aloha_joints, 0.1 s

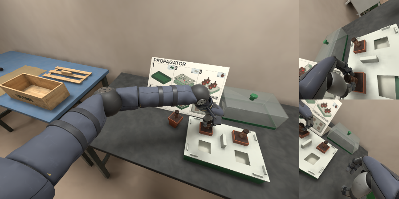R joints 38 133 -55 135 86 -29 35, 329 -460 223, 0 0 -100, 98 -17 0, 40, tips 15 19 124, 24 74 125, 6 75 125, -10 40 66, -21 39 59. L joints 78 -1 -88 74 69 -52 11, 530 -191 107, 3 1 -100, -41 91 0, 14, tips 16 -30 124, 24 -58 125, 7 -60 125, -10 -43 56, -22 -42 51. Torso joints 682. Base. Head 11 43. Camera 131 15 598, 71 13 -69, 18 -98 0
[1.357, -0.011, -1.531, 1.286, 1.209, -0.915, 0.189, 0.14, 0.016, -0.030, 0.124, 0.024, -0.058, 0.125, 0.007, -0.060, 0.125, -0.010, -0.043, 0.056, -0.022, -0.042, 0.051, 0.670, 2.322, -0.968, 2.364, 1.503, -0.498, 0.614, 0.42, 0.015, 0.019, 0.124, 0.024, 0.074, 0.125, 0.006, 0.075, 0.125, -0.010, 0.040, 0.066, -0.021, 0.039, 0.059, 0.682, 0.000, 0.000, 0.000, 0.184, 0.757]

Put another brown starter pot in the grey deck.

[1.357, -0.012, -1.531, 1.284, 1.211, -0.916, 0.188, 0.17, 0.016, -0.029, 0.124, 0.024, -0.061, 0.126, 0.007, -0.062, 0.125, -0.010, -0.043, 0.056, -0.021, -0.042, 0.051, 0.670, 2.322, -0.967, 2.363, 1.504, -0.499, 0.613, 0.41, 0.015, 0.019, 0.124, 0.024, 0.075, 0.125, 0.006, 0.075, 0.125, -0.010, 0.040, 0.066, -0.021, 0.039, 0.059, 0.681, 0.000, 0.000, 0.000, 0.183, 0.757]
